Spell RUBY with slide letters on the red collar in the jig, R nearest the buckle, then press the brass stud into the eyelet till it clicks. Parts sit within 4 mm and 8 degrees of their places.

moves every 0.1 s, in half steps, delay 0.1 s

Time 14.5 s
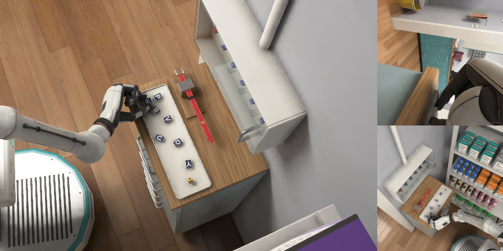C570 R472836393579551534463497593006t521547676i523584677m509562596r486558584l470558576e371720335

Rm500500496r499501497l500501497
Rm500501496r499502498
hold
Rr500502499
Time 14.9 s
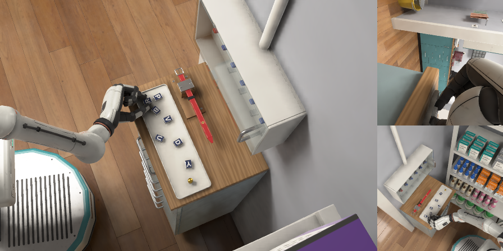C570 R472836393579551534463497593006t521547676i522584677m509563590r486560581l469559573e371720335

Rt502505499i501495499
Rt502507499i501494499r500501499
Rt501508498i501492498m500501499l500501499
Rt502510498i501491497r499501498
Rt502511497i502489496
Rt502509498i501491497
Rt502511497i502490497
Rt502512496i501489496
Ri502489496
R498496499t502513496i502488496
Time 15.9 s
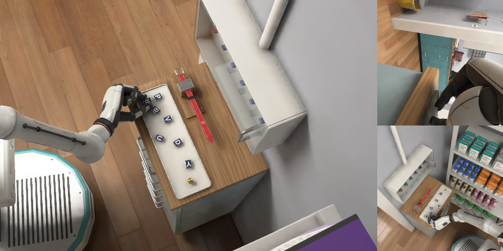C570 R472836393579551533463497593005t521548676i522584677m509564589r485561579l469560572e371720335

R498490499500502500500t502508498i501492498m500500499
R499480502500510500500t501504499i500496499
R499474502500518500500m500499500
R499476502500528500500t501505499i501494499
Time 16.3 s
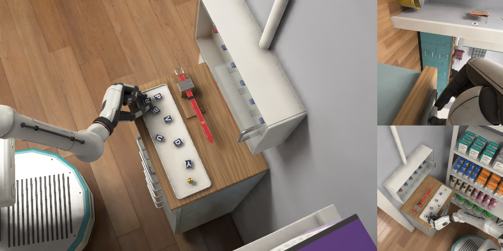C570 R472833394581551529468497595006t522547676i522584677m510564589r485561579l469560572e367718336

R501480498500534500500i501495499r500500501
R504488491500536500500t501506499i501493498
R507494483500536500500t500508498i501492497r500501500
R512498475500536500500t500509498i501490497
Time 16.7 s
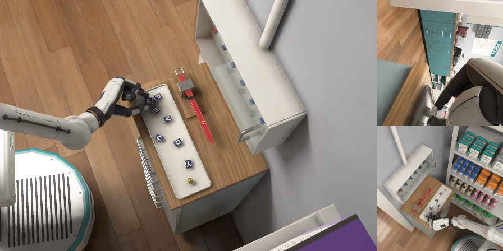C570 R473830391585552509492496600006t522547676i523584678m510563589r485561580l469560572e359715338

R517498468498538499500t501511497i502490497m500501500r500500499
R520498460498538499500t501513496i502488496r500500499
R523498452500538500500
R526498440501536498500i502487496
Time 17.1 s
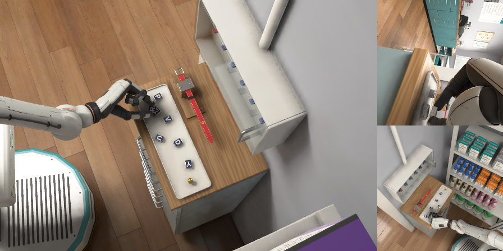C570 R477830383584552485520497598005t522548676i523584677m510564589r486561580l469560572e357714339

R529498433499536497500t501513497
R531498429498536499500
R533496430498538499500
R538498434497538498500
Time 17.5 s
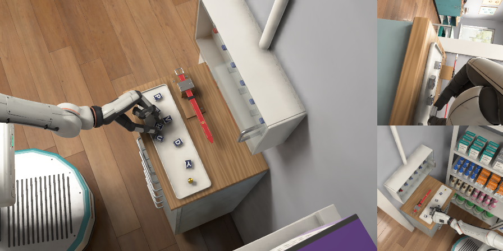C570 R483830368577553464544496589005t522548676i523584678m510564589r486561579l469560572e358715340

R543498440497538498500
R544498450497538498500
R543496459497538498500
R539498464498538499500
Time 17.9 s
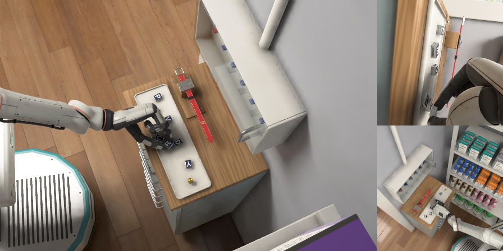C570 R492830355564552444567496574005t522548676i523584678m510564589r486561579l469560572e366718343

R535502470498538499500
R530506474497538498500
R525510478497538498500
R520512482497536498500
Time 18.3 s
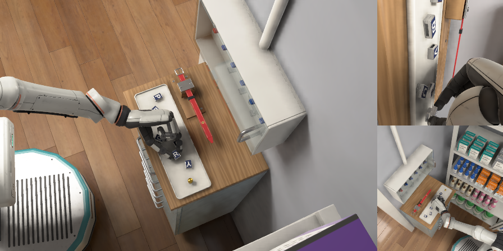C570 R499832348546552428585496552005t522548676i523584678m510564589r486561579l469560572e375723348

R513512487497534498500
R507512490498526499500
R503510495497514501500
R501508496t500510497i501489497
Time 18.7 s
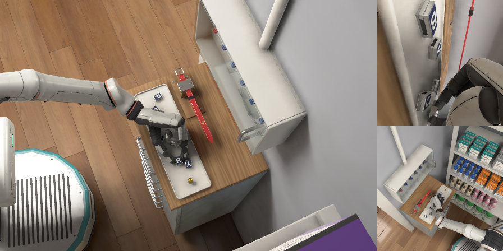C570 R500835346530552420594497533005t522548676i523584678m510564589r486561579l469560572e382728353

R499506497498502499500t500505498i501493498
Rt500504499i500494499
Rt501505499i501492498
Rt501508498i501491497
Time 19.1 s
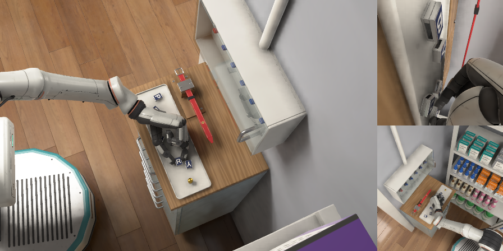C570 R501836346529551419595497531006t521547676i522585678m510564589r486561579l469560572e383729354

Rt502510497i502490496
Rt501508498i501492498
Rt500502500i500497500
Rt500499500i500501500
R498498496t500498500i500501500
Rt501498500i500502500
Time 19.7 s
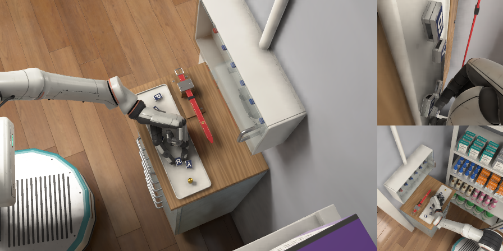C570 R501836346529551419595497531007t520547676i522585678m510564589r486561579l469560572e383729354

R498490496t500497500i499502500
R498482499500496500500t500494500i499507500m500499502r500499502l500499502
R497470498500488500500t500490500i499511500m499501505r500500505l500500504
R493462496503478499500t501493500m499499507r500499506l500498505
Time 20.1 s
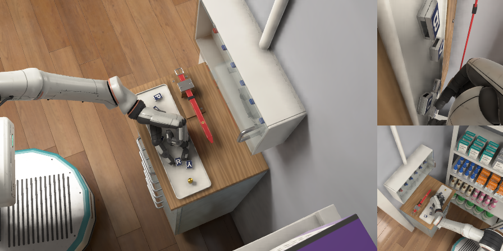C570 R501833346531550419594497534014t520542676i522590678m510564590r486561581l468559573e380727352

R493460493503470499500i500505500m499498511r500495506l502497508
R492466494502466501500r500496506l501498505
R492478494502464501500m500501505r500500505l500500504
R492490494502464501500m500500503r500501505l500500502
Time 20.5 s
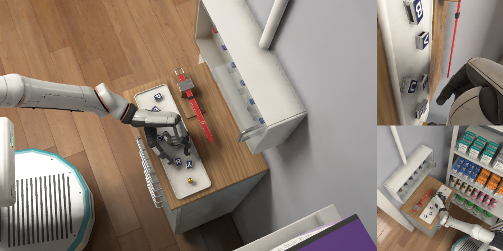C570 R500826346548551428584497554022t521536676i522598678m509562601r486556589l469556581e370720344

R492498494502466501500m500500503r500500503l501500502
R492498494504468501500m500500503r500500502
R493498493504470501500m500500502r500500502l501499501
R495500494502472501500l500499501
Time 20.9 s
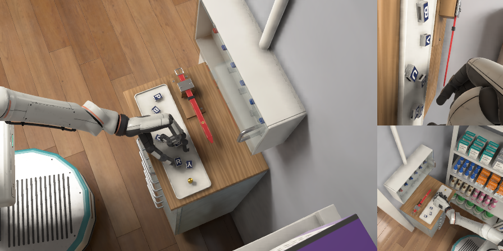C570 R500825346564552443568497573023t521536676i522598678m509562604r486557593l470557583e365717338

R495500494502474501500m500500501l500499501
R497498493502474501500
R498498492502472501500
R497500491502472501500
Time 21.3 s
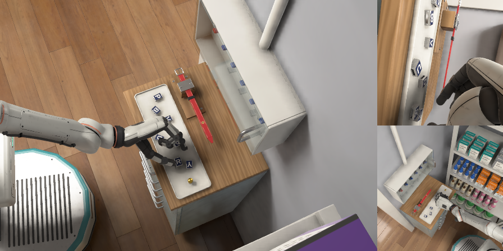C570 R500825345574552456553497585022t521536676i522598678m509562605r486557594l469555584e364716334

R498500489503472499500
R500500490503468499500
R500502490502466501500
R498500489500464500500
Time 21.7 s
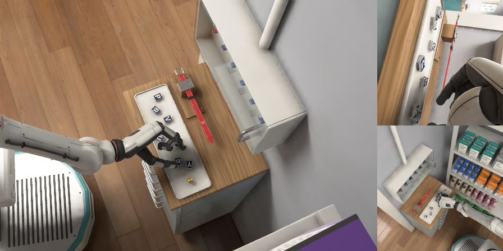C570 R500825344582552474532497595022t521536676i522598678m509562605r486557594l469555584e366717330

R498500489500462500500
R495500489502460501500
R497500491503462499500
R498500492503462499500
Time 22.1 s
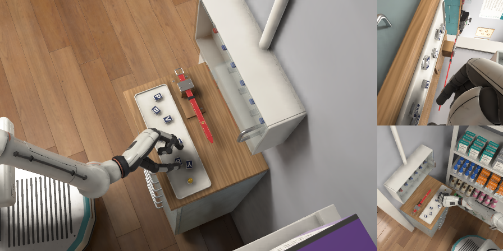C570 R499825343586551497505497600022t521536676i522598678m509562605r486557594l469555584e371720324

R500500493500462500500
R498500492500462500500
R500500493502468501500
R499500494502476501500
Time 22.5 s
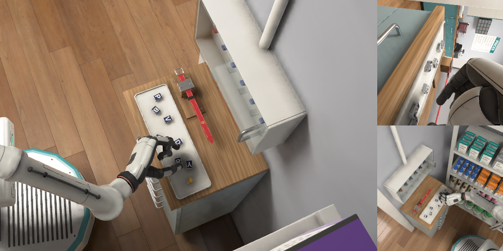C570 R499825343583551521477497597022t521536676i522598678m509562605r486557594l469555584e379725318

R499500497501486498500
R498498499501494498500
R499498502500498500500
hold
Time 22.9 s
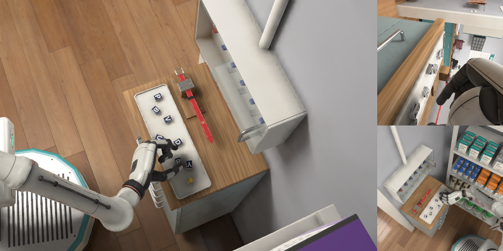C570 R499825343581551529468496595022t521536676i522598678m509562605r486557594l469555584e382727317

hold
hold
R497500493
R497506491
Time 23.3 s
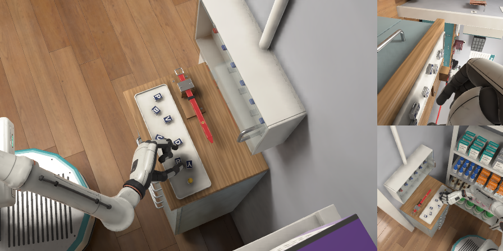C570 R499826342581551529468497595022t521536676i522598678m509562605r486557594l469555584e382727317

R498514489
R497520491
R497524493
R497526498
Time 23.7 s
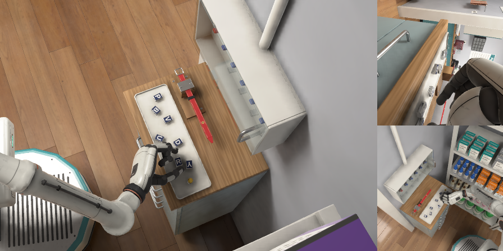C570 R499830340581551529468496595022t521536676i522598678m509562605r486557594l469555584e384729315

R498524499
R497522501
R497514501
R497506501
